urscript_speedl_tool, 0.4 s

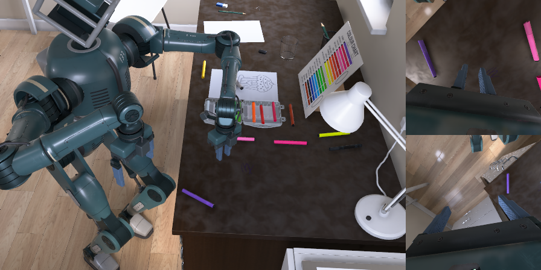R -174 873 774, -1 100 0, 55 1 83, 110. L 77 1094 1032, -1 100 0, 78 1 63, 27. Base. Camera 1937, 0 70 72, 100 -1 0

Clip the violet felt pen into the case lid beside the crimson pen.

speedl(in_tool([0.000, 0.000, 0.000, 0.00, 0.00, 0.00]), a=5) # right
rq_move(0) # right
speedl(in_tool([-0.058, -0.217, 0.034, -0.02, 0.01, -0.43]), a=5) # left
rq_move(193) # left
set_base([0.000, 0.000, 0.000])
